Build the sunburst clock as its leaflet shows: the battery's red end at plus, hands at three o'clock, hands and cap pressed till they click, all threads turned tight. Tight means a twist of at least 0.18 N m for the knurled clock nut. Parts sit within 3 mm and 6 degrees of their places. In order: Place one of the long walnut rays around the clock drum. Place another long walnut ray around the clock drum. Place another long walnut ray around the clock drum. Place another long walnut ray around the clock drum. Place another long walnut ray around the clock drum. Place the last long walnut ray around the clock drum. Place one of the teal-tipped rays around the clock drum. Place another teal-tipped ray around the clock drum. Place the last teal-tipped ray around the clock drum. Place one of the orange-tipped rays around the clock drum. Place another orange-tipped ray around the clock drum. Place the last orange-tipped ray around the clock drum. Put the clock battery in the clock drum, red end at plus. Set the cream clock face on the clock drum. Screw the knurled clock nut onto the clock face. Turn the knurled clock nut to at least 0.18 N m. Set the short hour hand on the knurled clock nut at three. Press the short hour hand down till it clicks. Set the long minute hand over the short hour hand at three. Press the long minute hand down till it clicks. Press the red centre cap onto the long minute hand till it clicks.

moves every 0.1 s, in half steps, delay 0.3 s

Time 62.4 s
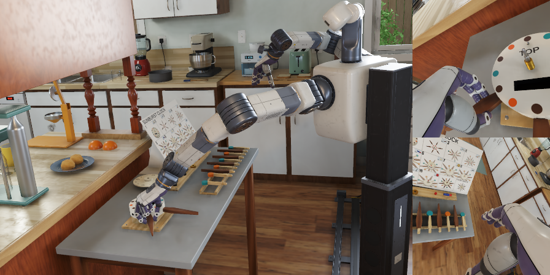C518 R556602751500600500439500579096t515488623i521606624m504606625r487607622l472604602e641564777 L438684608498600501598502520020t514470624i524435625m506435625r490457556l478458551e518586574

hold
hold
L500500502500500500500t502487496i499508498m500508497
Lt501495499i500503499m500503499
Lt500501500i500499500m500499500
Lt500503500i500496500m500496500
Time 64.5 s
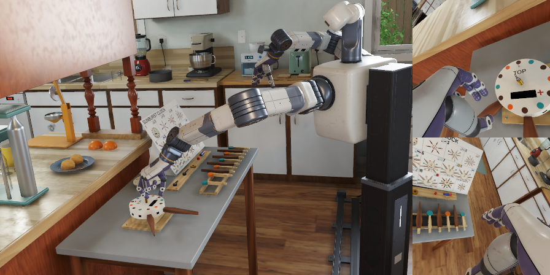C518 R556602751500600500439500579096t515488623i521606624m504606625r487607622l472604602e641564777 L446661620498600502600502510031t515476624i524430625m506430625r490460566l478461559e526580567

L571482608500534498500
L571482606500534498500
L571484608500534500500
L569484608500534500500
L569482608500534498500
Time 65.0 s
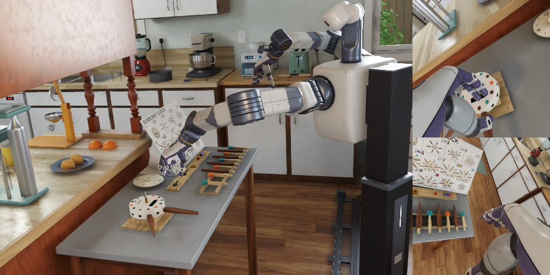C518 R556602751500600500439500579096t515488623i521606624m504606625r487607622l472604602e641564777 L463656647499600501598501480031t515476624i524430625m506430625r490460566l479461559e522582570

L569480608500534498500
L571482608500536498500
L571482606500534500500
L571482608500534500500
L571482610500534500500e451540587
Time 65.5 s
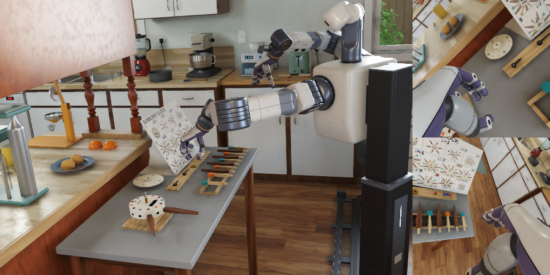C518 R556602751500600500439500579096t515488623i521606624m504606625r487607622l472604602e641564777 L481651675500600501587500451031t515476624i524430625m506430625r490460566l479461559e511591582

L566484604500532500500e458532593
L562484596500530500500e464522592
L551488575500524498500e474518574
L533490552500518500500e485512551
L516494525e493506524
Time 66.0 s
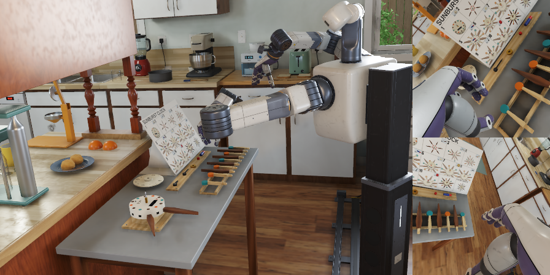C518 R556602751500600500439500579096t515488623i521606624m504606625r487607622l472604602e641564777 L500646705500600500567500426031t515476624i524430625m506430625r490460566l479461559e500600604

Le499506510
hold
hold
hold
hold
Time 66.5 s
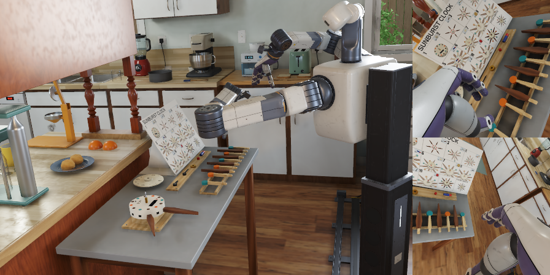C518 R556602751500600500439500579096t515488623i521606624m504606625r487607622l472604602e641564777 L505645712500600500561500421031t515476624i524430625m506430625r490460566l479461559e498602611

Ri501500500r500492501l500499501
Ri502500500m501500500r500462496l502480507
Rm502500500r502437471l505448498
Ri502500500m502500500r502446450l507437471
Rr502472451l505457452
Rr501495472l502486460
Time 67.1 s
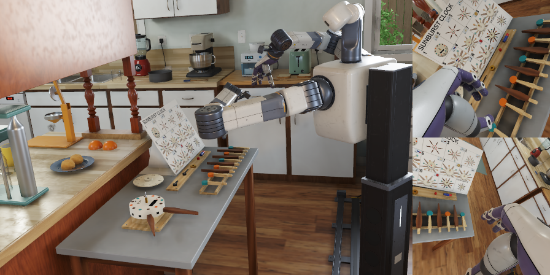C518 R556602751500600500439500579096t515488623i523605624m505606625r487568617l474581609e641564777 L505645712500600500561500421031t515476624i524430625m506430625r490460566l479461559e498602611

Rl500500482
Rr500501497
Rr500500498l501500498 B501499502
B503496508
B506491516
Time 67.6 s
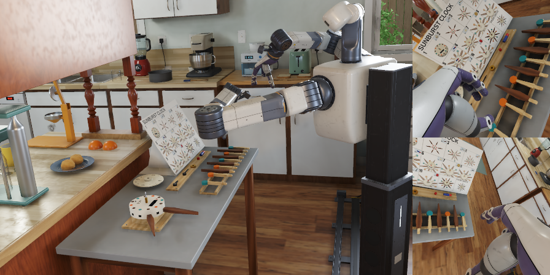C518 R556602751500600500439500579096t515488623i524605624m506606625r490541567l478539561e641564777 L505645712500600500561500421031t515476624i524430625m506430625r490460566l479461559e498602611

B510486525
B513482533
B515477542
B517472549
B519466556
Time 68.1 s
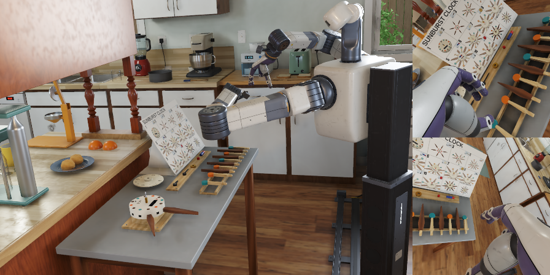C518 R550602752500600500433500574096t515488623i524605624m506606625r490540566l479539560e634564783 L502645708500600500568500426031t515476624i524430625m506430625r490460566l479461559e503602608

B521461562
B521455569
B520451572
B519446576
B517442580
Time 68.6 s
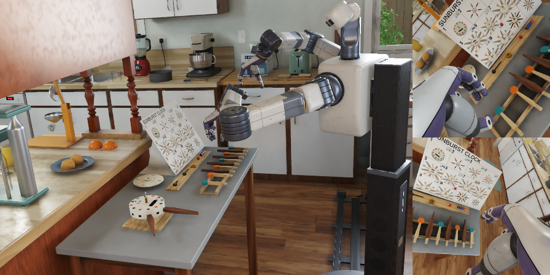C518 R540602752500600500420500559096t515488623i524605624m506606625r490540566l479539560e614564800 L502645700500600500581500441031t515476624i524430625m506430625r490460566l479461559e523602601

B514439583
B511436585
B507435585
B503434585
B499436583
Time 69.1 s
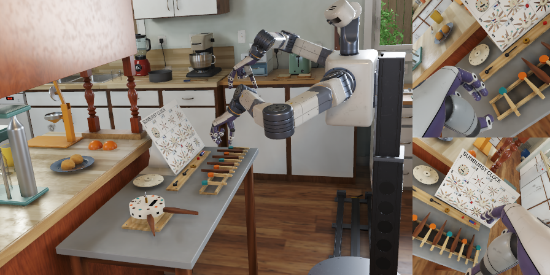C518 R533602749500600500406500533096t515488623i524605624m506606625r490540566l479539560e590564817 L511645688500600500594500467031t515476624i524430625m506430625r490460566l479461559e560602600

B495438582
B491441579
B489446574
B487451569
B486457564
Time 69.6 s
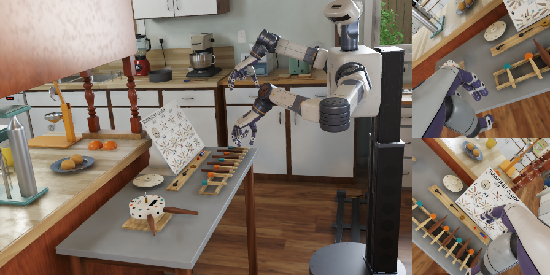C518 R538602743500600500400500501096t515488623i524605624m506606625r490540566l479539560e570564826 L537645679500600500600500500031t515476624i524430625m506430625r490460566l479461559e608602610

B486462558
B486468551
B486474544
B488479536
B491484528
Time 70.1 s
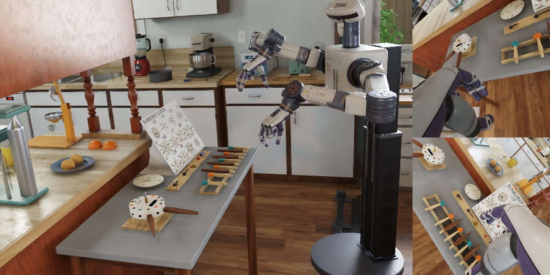C518 R546602738500600500402500481096t515488623i524605624m506606625r490540566l479539560e560564825 L559645674500600500598500520031t515476624i524430625m506430625r490460566l479461559e646602624

B494489519
B497494511
hold
hold
hold
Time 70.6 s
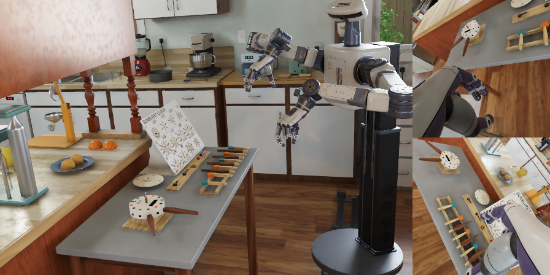C518 R552602735500600500404500471096t515488623i524605624m506606625r490540566l479539560e558564823 L571645673500600500596500529031t515476624i524430625m506430625r490460566l479461559e662602631

hold
hold
hold
R502502500500500498500
R506506498498500494500
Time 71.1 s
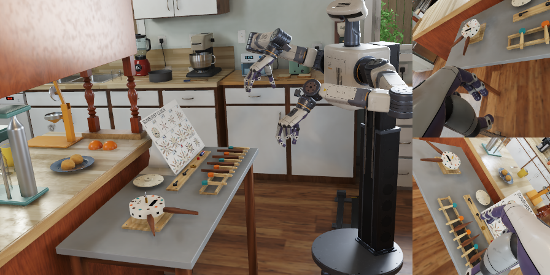C518 R552602735500600500404500471096t515488623i524605624m506606625r490540566l479539560e558564823 L570645673500600500596500529031t515476624i524430625m506430625r490460566l479461559e662602630

R510510495495500490500e498504504
R516516495493500482500e498504508
R524522495491500477500e499508510
R530526492488502469500e497514514
R537528490486504461500e495518516
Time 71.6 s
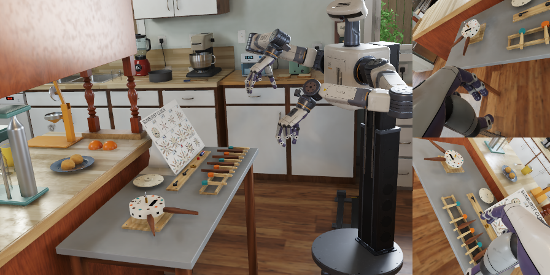C518 R554604734507600497404506471096t515488623i524605624m506606625r490540566l479539560e558565824 L570645673500600500596500529031t515476624i524430625m506430625r490460566l479461559e662602631

R545526487481506455500e495518520
R551522487479508449500e495522522
R557516486476512441500e496526526
R559504482476516435500e496528526
R559494480474520429500e496532530
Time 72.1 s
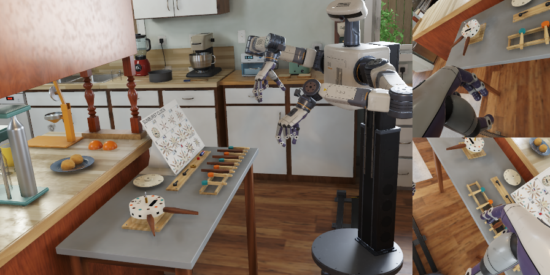C518 R568610730545587481412539472096t515488623i524605624m506606625r490540566l479539560e556570828 L570645673500600500596500529031t515476624i524430625m506430625r490460566l479461559e662602631

R555480479473526423500e498530532
R547466479473530417500e500530534
R533454478475536413500e500536536
R513444477476540409500e500540536
R491436479478546403500e502540536
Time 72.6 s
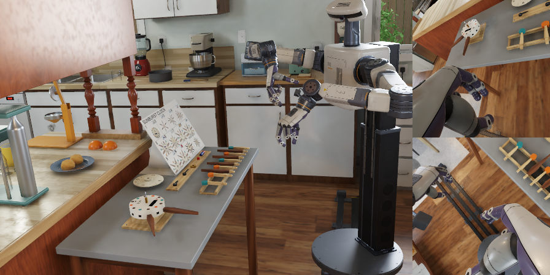C518 R582605725578543455442577474096t515488623i524605624m506606625r490540566l479539560e556577836 L570645673500600500596500529031t515476624i524430625m506430625r490460566l479461559e662602631

R465434482480550399500e506534540
R439438488484552397500e509534542
R412448495486556395500e511536543
R388464505490558394500e510540539
R369486516493560390500e513540543
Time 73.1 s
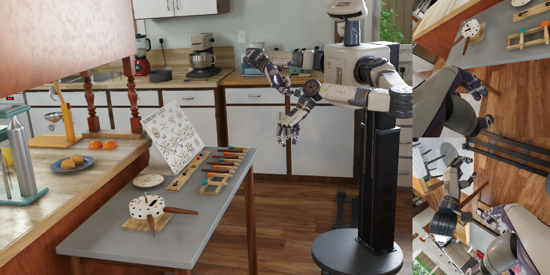C518 R575585718550464421516593467096t515488623i524605624m506606625r490540566l479539560e557585845 L570645673500600500596500529031t515476624i524430625m506430625r490460566l479461559e662602631

R357510529495560390500e517536541 Le500504500
R354542541497562390500e519536545
R357566553499560390500e518532539
R370594566503560392500
R388612577506556395500
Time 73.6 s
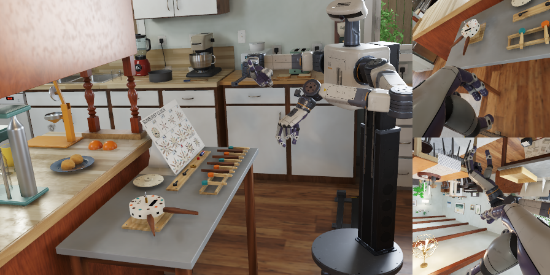C518 R537586724459456420564549441096t515488623i524605624m506606625r490540566l479539560e560594856 L570645673500600500596500529031t515476624i524430625m506430625r490460566l479461559e662602631

R409626584506556397500
R431638588508554401500e522526535
R456638595508552405500e524524535
R476630600509548411500e526516538
R490614607509548419500e529506540
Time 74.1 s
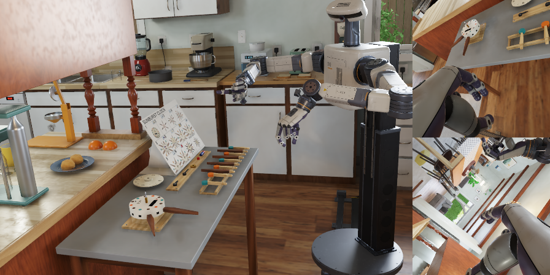C518 R510620746415523453548498412096t515488623i524605624m506606625r490540566l479539560e565600865 L570645673500600500596500529031t515476624i524430625m506430625r490460566l479461559e662602631

R505600608511546425500e528502538
R516584605510542431500e528494536
R528574596508538437500
R533562584507534443500
R536550572507530449500
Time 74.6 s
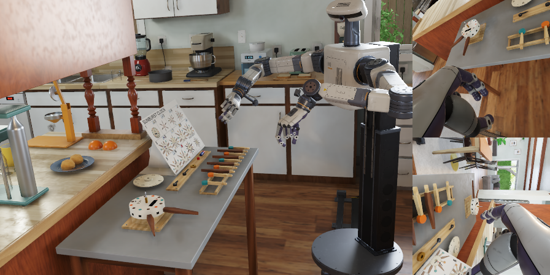C518 R511649774439578489503488401096t515488623i524605624m506606625r490540566l479539560e573602875 L570645673500600500596500529031t515476624i524430625m506430625r490460566l479461559e662602631

R536540560507526457500
R533530548506520466500
R528522536504516472500
R520516527503512480500
R513510515501508488500
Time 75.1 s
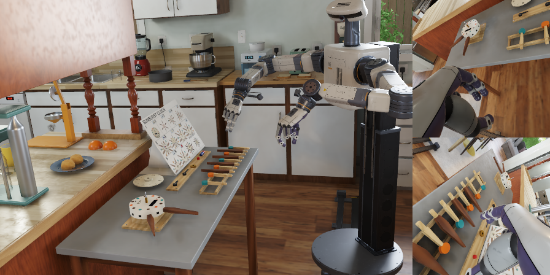C518 R520660790470595503478496403096t515488623i524605624m506606625r490540566l479539560e578601882 L570645673500600500596500529031t515476624i524430625m506430625r490460566l479461559e662602631

hold
R502500502500500498500
hold
hold
R498518500t500502501i500497501m500498500
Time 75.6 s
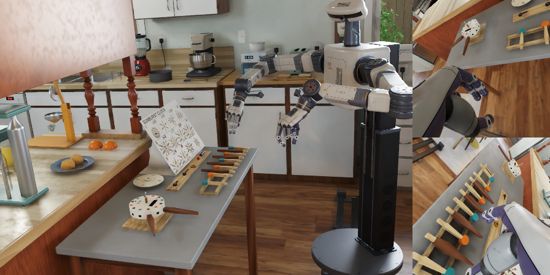C518 R524663794480598506472500404096t515488623i524605624m506606625r490540566l479539560e580601884 L570645673500600500596500529031t515476624i524430625m506430625r490460566l479461559e662602631

R498540500t500512501i500485501m500488500
R500570500t500511501
R502588500t500513501i500489500m500488500
R502582500t500512500i500490500m500488500
R500556500t500512500i500489500m500488500
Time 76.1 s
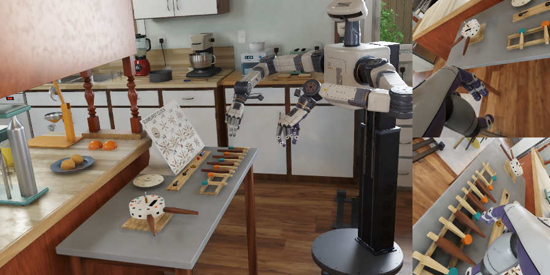C518 R524670794480598506472500404083t515497624i524592626m506597625r490540566l479539560e580603883 L571645673500600500596500529031t515476624i524430625m506430625r490460566l479461559e662602631

R500528500t500511500i500489500m500488500
Rt500511500i500489500m500488500
Rt500510500i500493500m500488500
Rt500509500i500494500m500495500
Rt500503500i500496500m500495500
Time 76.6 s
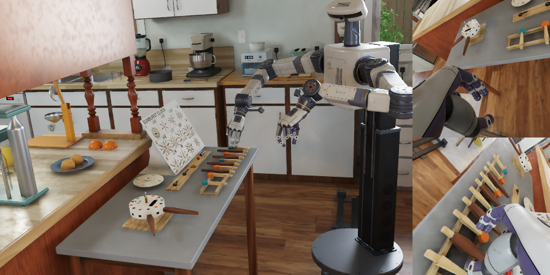C518 R524683794480598506472500404046t515515625i524576626m506577625r490540566l479539560e579608881 L570645673500600500596500529031t515476624i524430625m506430625r490460566l479461559e662602631

Rt500503500
Rt500502499i500497499
R498508500t500510498i499494499m500495499r500500498l500501498
R498520500t500501500i500500499m501500500r501500500l500501500
R498532500500502500500i500502500m500501500r500500501
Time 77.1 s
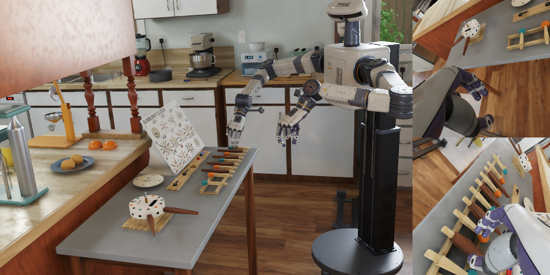C518 R524683794480598506472500404032t515523624i524570625m506570625r490540566l479539560e579608881 L570645673500600500596500529031t515476624i524430625m506430625r490460566l479461559e662602631

R498536500r500500501l500500501e493510490
R500534500e496510492
R500528500e496508492
R500518500
hold
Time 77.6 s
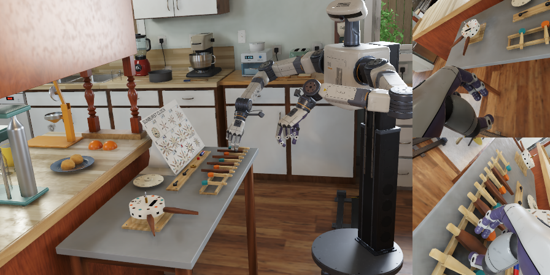C518 R524690794480598506471500404032t515523624i524570625m506571625r490540566l478540560e578610879 L570645673500600500596500529031t515476624i524430625m506430625r490460566l479461559e662602631

hold
hold
Rt500506500i500493500m500495500
Ri500491500
Ri500496500
R500500500i500499500m500495500
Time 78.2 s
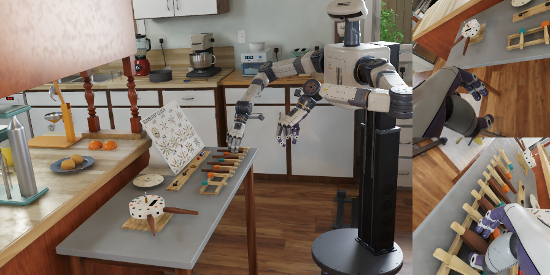C518 R523692794480598506471500404031t515524624i524569625m506570625r490540566l478540560e577611879 L571645673500600500596500529031t515476624i524430625m506430625r490460566l479461559e662602631

Rt500505499i500498500m500499500
Rt501512497i499494499m500496498r500500498l501500498
Rt502519494i499491497m500493496r500500497
Ri498491497l501500497
R500496500t502518494i498490497m500491497r500500497
R500480500r500500497l500500498
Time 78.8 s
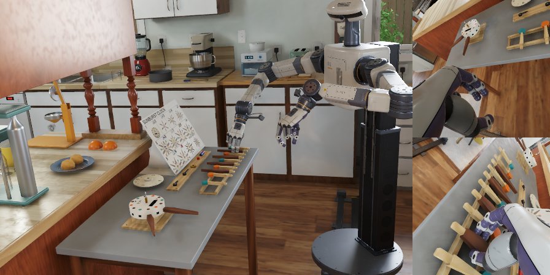C518 R524692794480598506471500404020t515529624i524564625m506565625r490540564l479540558e577611879 L570645673500600500596500529031t515476624i524430625m506430625r490460566l479461559e662602631

R500458500i499489497l500500498
R500428500t501517495r500500497l500500498
R500408500
R500398500r500501497l500501498
R500404498
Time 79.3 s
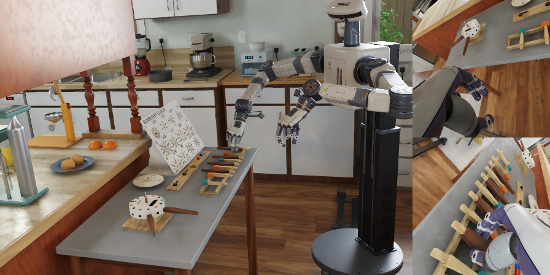C518 R523684794480598506471500404020t515530624i524564625m506564625r490540561l479540555e578608880 L570645673500600500596500529031t515476624i524430625m506430625r490460566l479461559e662602631

R500426500
R500456500t502518495i498490497r500501498l500501498
R500480500
hold
R500500500m499492497r499501499
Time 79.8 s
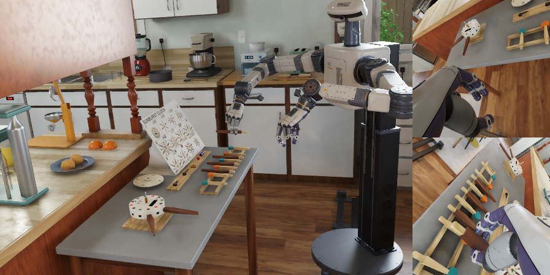C518 R524664794480598506471500404020t515529624i524564625m506564625r490541558l478541553e580602884 L571645673500600500596500529031t515476624i524430625m506430625r490460566l479461559e662602631

hold
hold
B501503500
B505508500
B510515500
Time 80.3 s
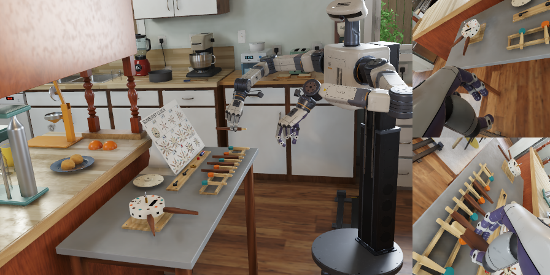C518 R524662794480598506471500404020t515529624i523564625m506564625r490542556l478542551e580601884 L570645673500600500596500529031t515476624i524430625m506430625r490460566l479461559e662602631

B515522500
B519529501
B523535501
B527540501
B531545501
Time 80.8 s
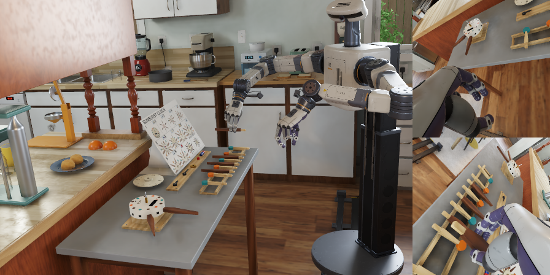C518 R521662786480598506471500404020t515529624i523564625m506564625r490542556l478542551e577601874 L568645665500600500596500529031t515476624i524430625m506430625r490460566l479461559e659602620

B533549501
B535553501
B537557501
B540559501
B541560501
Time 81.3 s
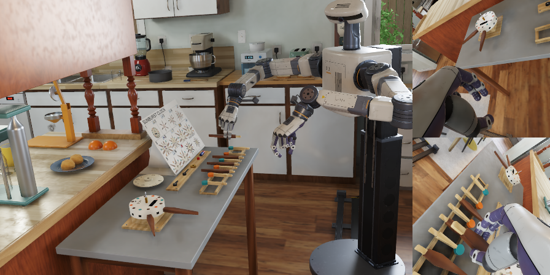C518 R512663755480598506471500404020t515529624i523564625m506564625r490542556l478542551e568601845 L559645634500600500595500530031t515476624i524430625m506430625r490460566l479461559e651602592

B540560501
B540559502
B540559502
B538557501
B537554501
